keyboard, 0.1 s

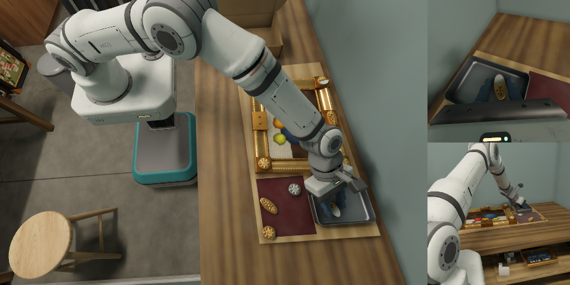R 295 588 46, 35 72 -60, -87 1 -50, 34. Base. Camera 617, -5 92 38, 100 6 0

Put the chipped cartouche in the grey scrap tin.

> a1 r11 w1
